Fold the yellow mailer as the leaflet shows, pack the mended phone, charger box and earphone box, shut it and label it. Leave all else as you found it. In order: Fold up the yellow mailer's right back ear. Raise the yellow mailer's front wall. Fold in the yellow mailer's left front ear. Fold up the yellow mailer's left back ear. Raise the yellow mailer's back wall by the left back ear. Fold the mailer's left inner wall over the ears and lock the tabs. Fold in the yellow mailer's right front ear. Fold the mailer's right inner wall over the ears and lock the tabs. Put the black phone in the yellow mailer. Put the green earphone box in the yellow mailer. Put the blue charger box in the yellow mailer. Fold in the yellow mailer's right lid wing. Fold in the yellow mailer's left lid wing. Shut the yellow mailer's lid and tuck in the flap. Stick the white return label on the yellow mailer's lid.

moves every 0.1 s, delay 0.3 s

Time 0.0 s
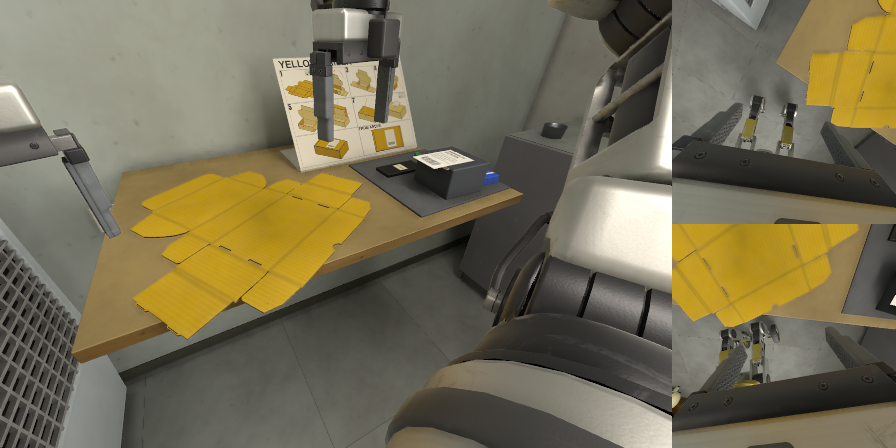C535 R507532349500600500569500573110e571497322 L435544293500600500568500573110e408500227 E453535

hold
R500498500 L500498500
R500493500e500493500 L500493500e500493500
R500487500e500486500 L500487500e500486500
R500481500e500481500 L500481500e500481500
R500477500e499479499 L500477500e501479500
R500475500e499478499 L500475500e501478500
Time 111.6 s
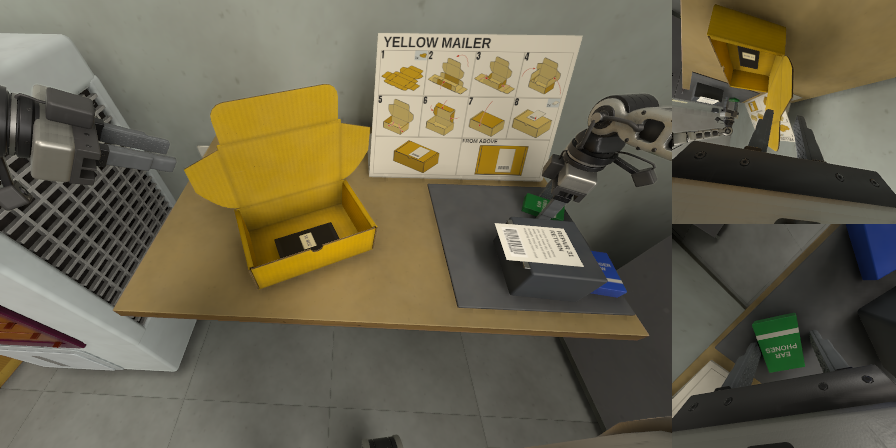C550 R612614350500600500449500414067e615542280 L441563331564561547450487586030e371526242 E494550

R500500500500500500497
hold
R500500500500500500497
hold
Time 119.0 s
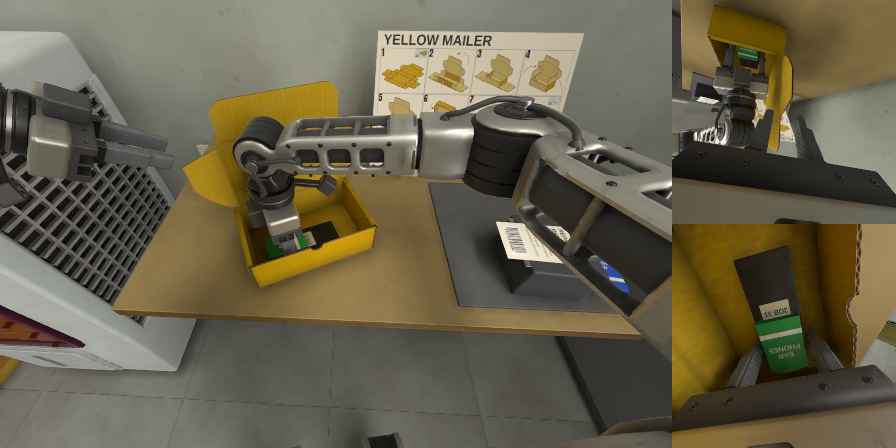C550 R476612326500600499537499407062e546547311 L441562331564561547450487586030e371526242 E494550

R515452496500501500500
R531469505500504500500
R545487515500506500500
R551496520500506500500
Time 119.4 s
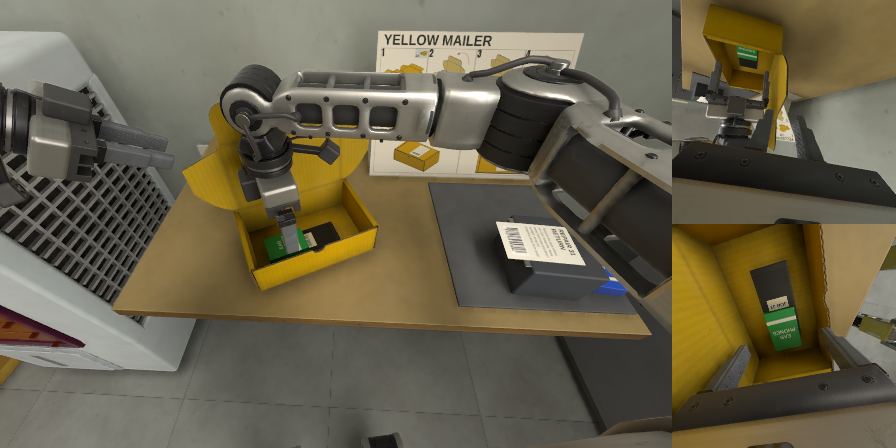C550 R478593325500600500537500407100e548539312 L441562331564561547450487586030e371526242 E494550

R552498520499506500500
R551499520499506500500
R551500521500506500500
R552500521500506499500
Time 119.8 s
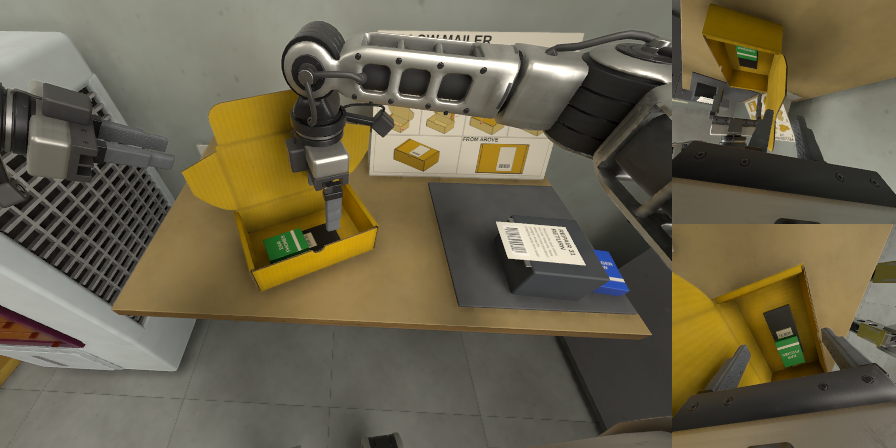C550 R497587331500600500530500404100e564535312 L441562331564561547450487586030e371526242 E494550

R553500519500506499500
R553499514500507500500
R554499509500507500500
R555499501500506500500
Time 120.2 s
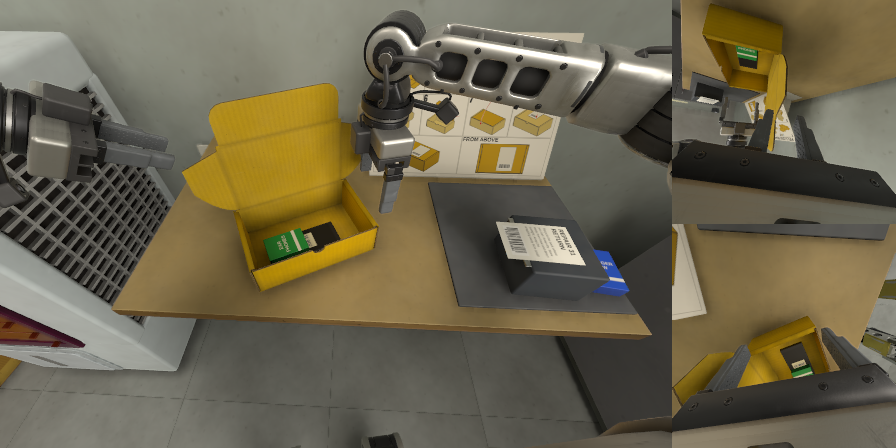C550 R520587340500600499521499402100e582535307 L441562331564561547450487586030e371526242 E494550

R554500494500506499500
R553500486500507499500
R552501481500507500500
R551501477500506500500
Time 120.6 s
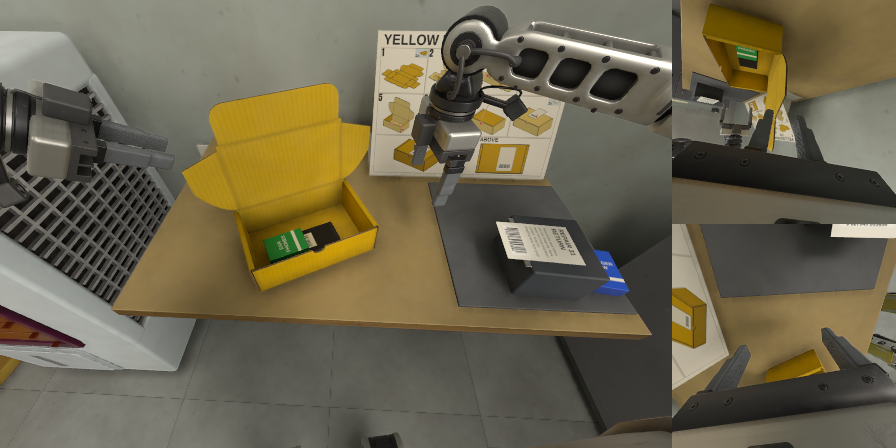C550 R544587342499600500511500401100e598535298 L441562331564561547450487586030e371526242 E494550

R550500476500506500500
R550500476500506499500
R550500476499506499500
R550501476499506500500
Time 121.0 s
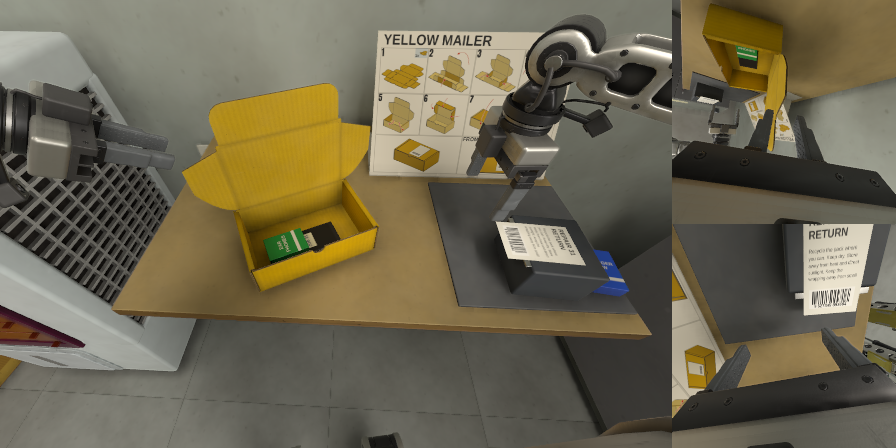C550 R566587334500600500501500400100e614535283 L441562331564561547450487586030e371526242 E494550

R550501476500506500500
R550500476500506500500
R549501476499506500500
R548506477499507500500
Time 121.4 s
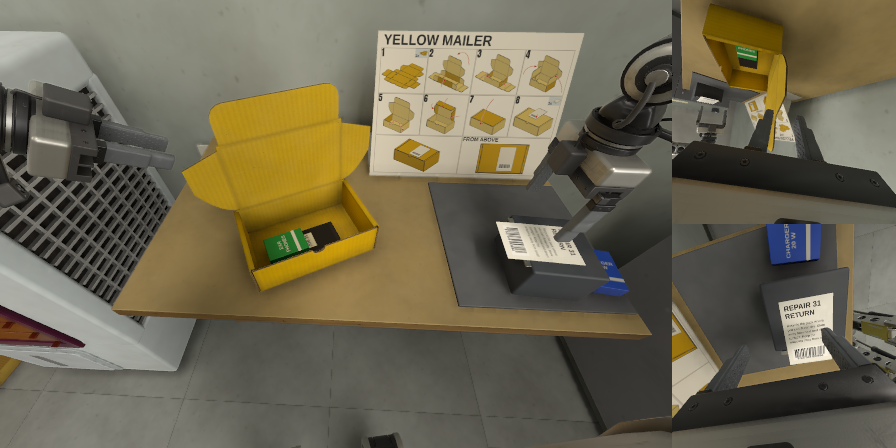C550 R588587323500600500492500400100e624534263 L441562331564561547450488586030e371526242 E494550

R545514479500506499500
R530531486500504499500
R514543494
R504530498
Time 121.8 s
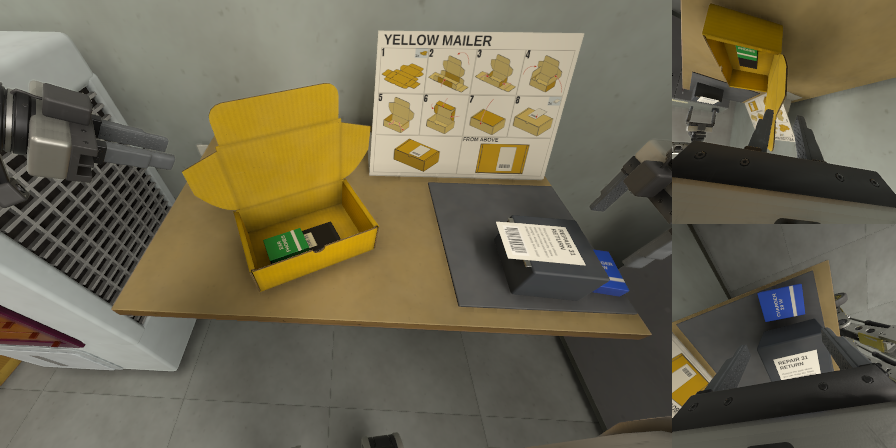C550 R609589313500600500482499402100e628532245 L441562331564561547450487586030e371526242 E494550

R500510500
R499501500
hold
R500502500
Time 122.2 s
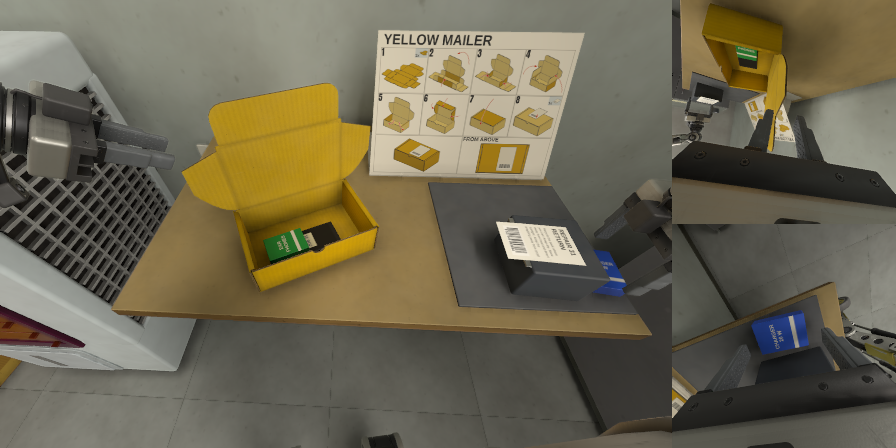C550 R615602310500600499480499402100e629531241 L441562331564561547450488586030e371526242 E494550

R498512500
R496523501
R497525501
R500521500
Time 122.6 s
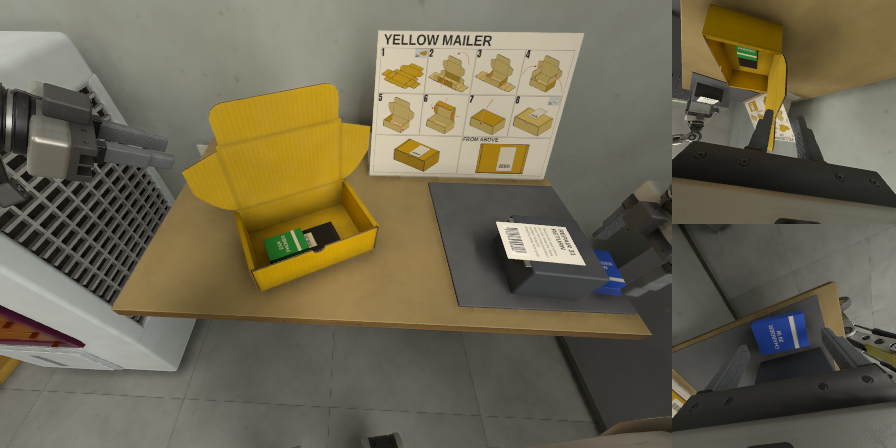C550 R615603310500600500480500402100e629531241 L441562331564561547450487586030e371526242 E494550

R500512499
hold
R500500500
R500500500500500500497
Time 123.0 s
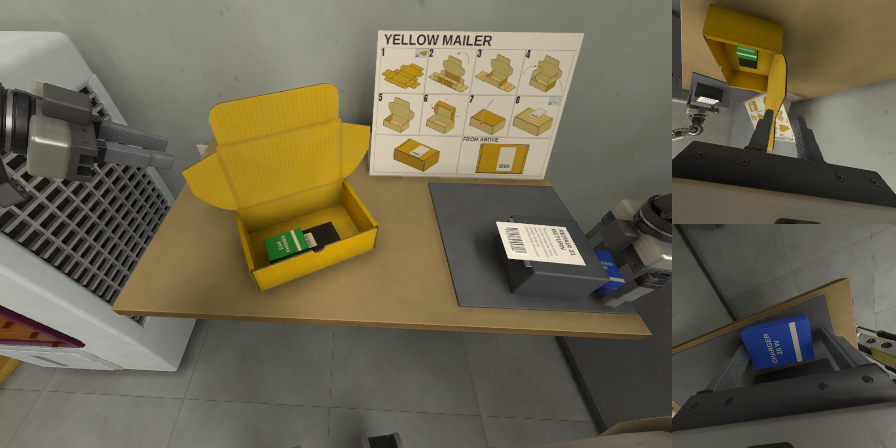C550 R614613310500600499480499402100e628532244 L441562331564561547450487586030e371526242 E494550

hold
R500500500500500500497
hold
R500500500500500500497
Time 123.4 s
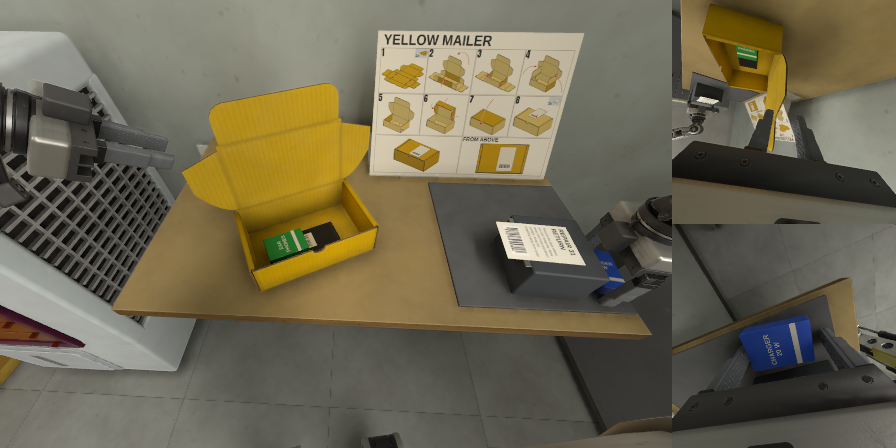C550 R614613310500600499480500402097e628532244 L441562331564561547450487586030e371526242 E494550

hold
R500500500500500500497
hold
R500500500500500500497
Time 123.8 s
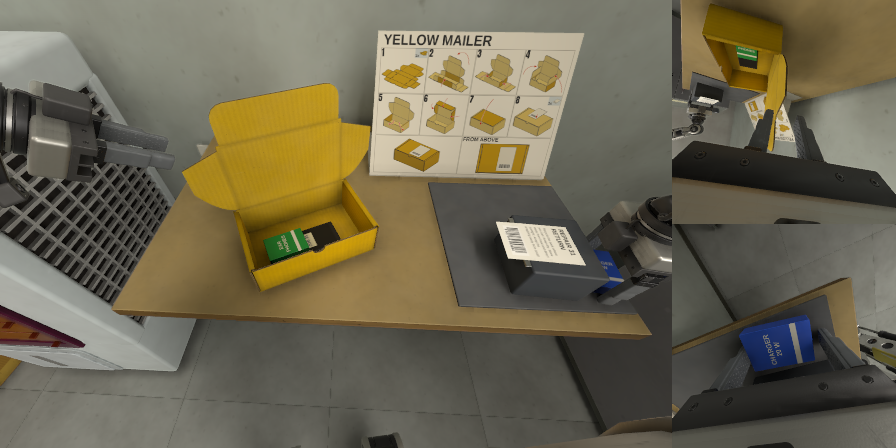C550 R614613310500600499480500402091e628532244 L441562331564561547450487586030e371526242 E494550

hold
R500500500500500500497
hold
R500500500500500500497
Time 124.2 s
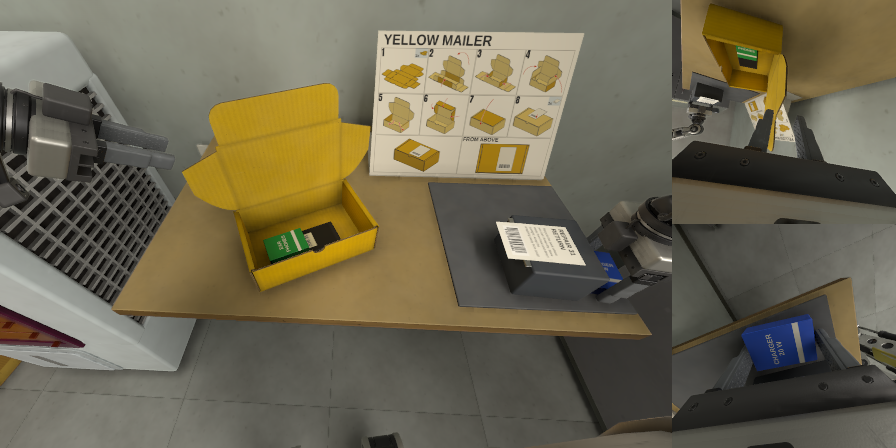C550 R614613310500600499480500402085e628532244 L441562331564561547450487586030e371526242 E494550

hold
R500500500500500500497
hold
R500498500
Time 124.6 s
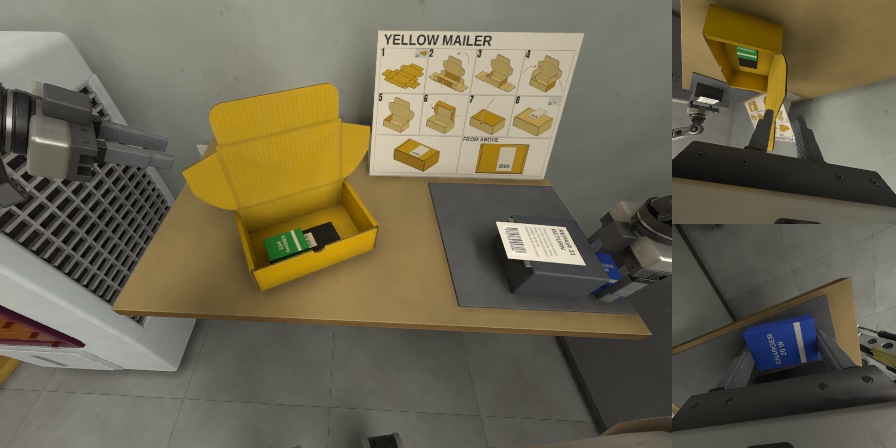C550 R614613310500600500480500402079e628532244 L441562331564561547450487586030e371526242 E494550

R500491500
R500481500
R500468500e501501490 Le499500500
R500458500
R500452501
R500454500
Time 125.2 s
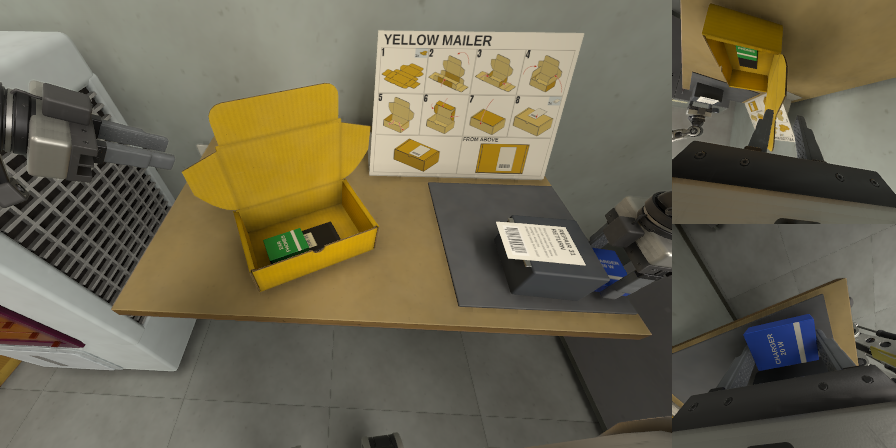C550 R614609310500600500480500402079e629532243 L441562331564561547450487586030e371526242 E494550

R500471500
hold
R500500500
hold
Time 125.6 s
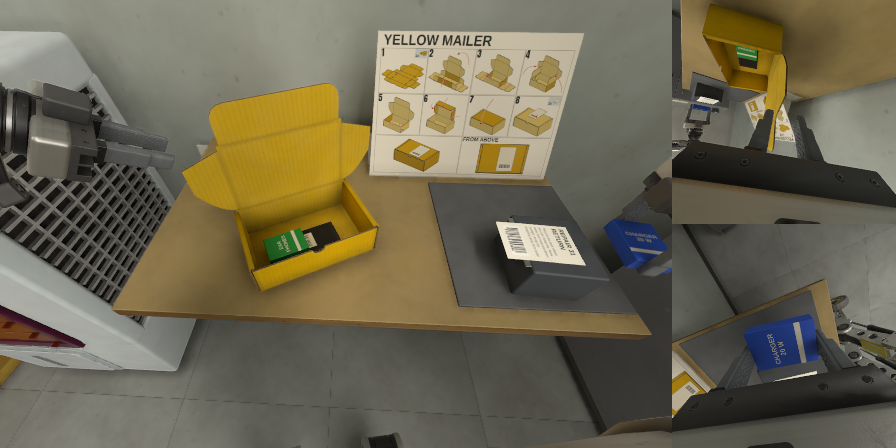C550 R614590310500600500480500402079e629532239 L441562331564561547450487586030e371526242 E494550

hold
R500500500
R489500506500498500500
R470499515500495500500
R456499521500493500500
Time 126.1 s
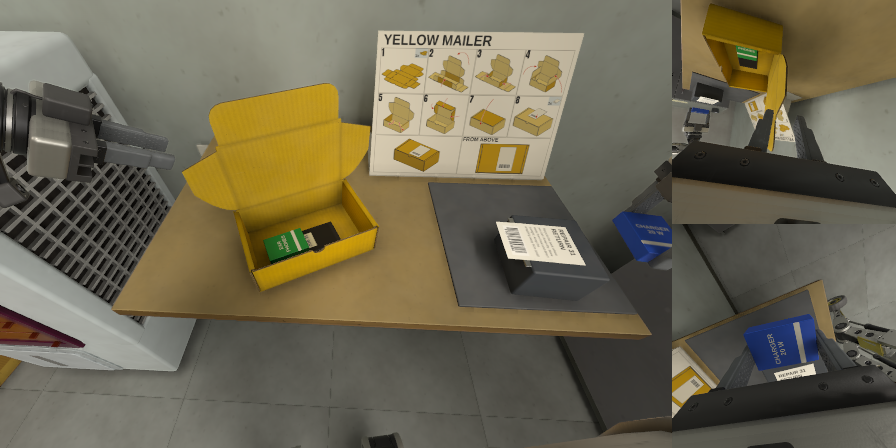C550 R614587310500600500480500402079e629532239 L441562331564561547450487586030e371526242 E494550

R453500523500493500500
R453500523500493500500
R453499523500493500500
R453499523500493500500
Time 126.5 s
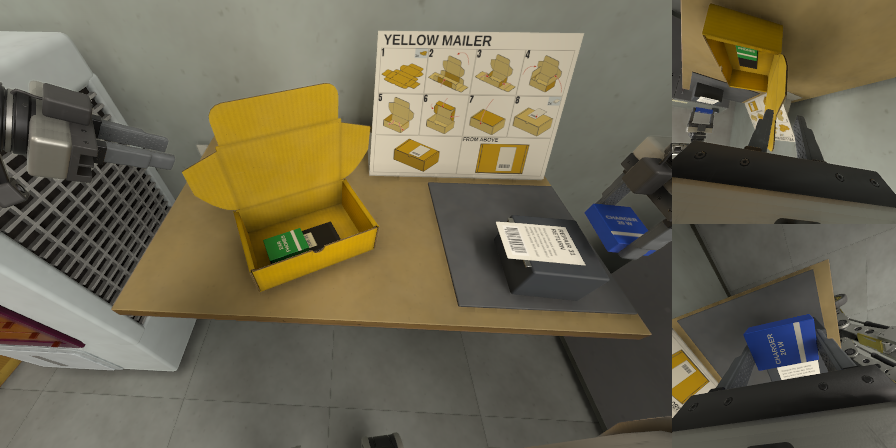C550 R603587315500600499486500401079e628532248 L441562331564561547450487585030e371526242 E494550

R453500523500493501500e483500542
R453500523500493501500
R453499523501493500500
R452499522501493500500
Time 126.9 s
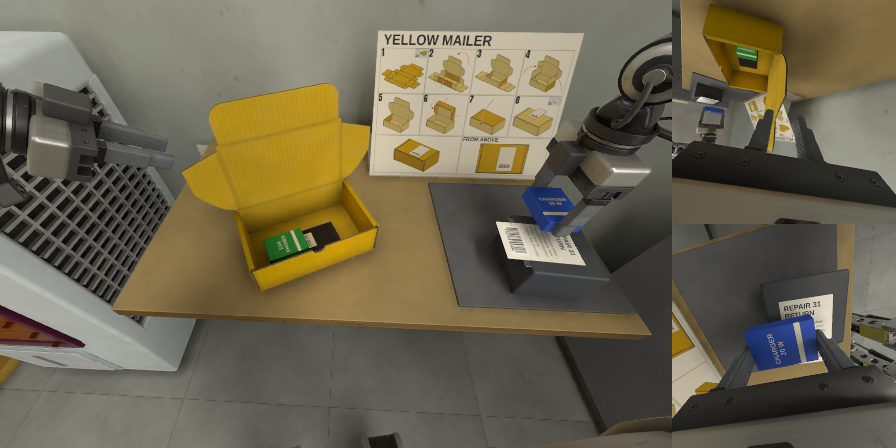C550 R583587325501600499497499400079e623534266 L441562331564561547450487585030e371526242 E494550

R452499522500493500500
R452500521500493500500
R451500517500493501500
R450500511501493501500
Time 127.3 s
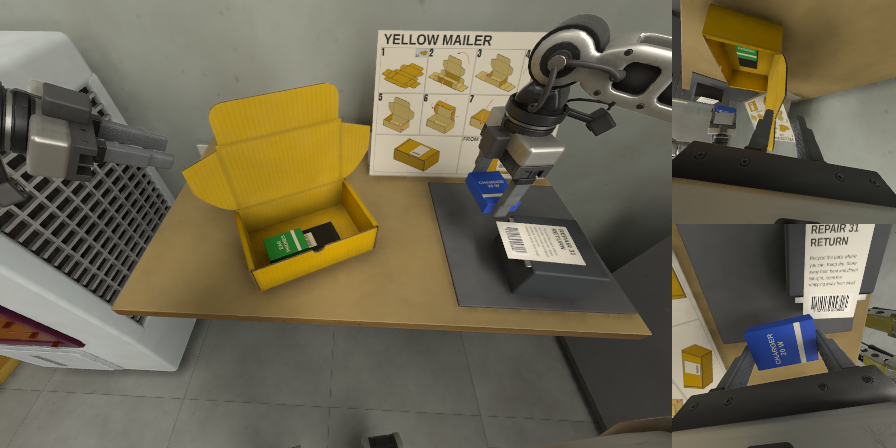C550 R562587336500600500508499400079e612534284 L441562331564561547450487585030e371526242 E494550

R449501505501492500500
R449502498500492500500
R449502492500493500500
R450502488500493500500e467497515
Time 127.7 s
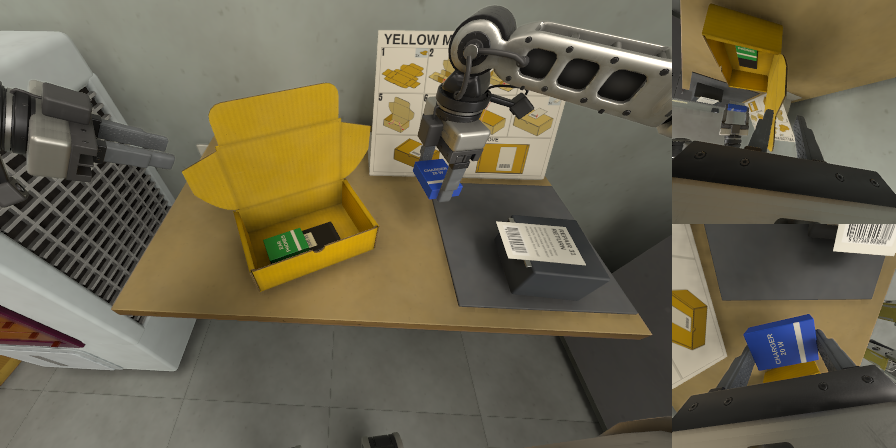C550 R540587343500600499518499402079e597535299 L441562331564561547450487585030e371526242 E494550

R450502484500493500500
R451505483500493501500
R453511484500493501500
R464523489500494500500
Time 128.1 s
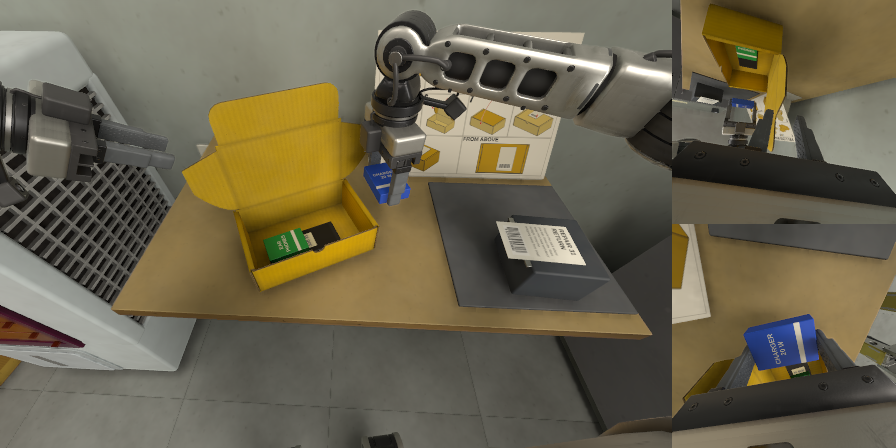C550 R518588340501600499529499404079e582535307 L441562331564561547450487586030e371526242 E494550

R479537495
R491542499
R498535501
R500525501
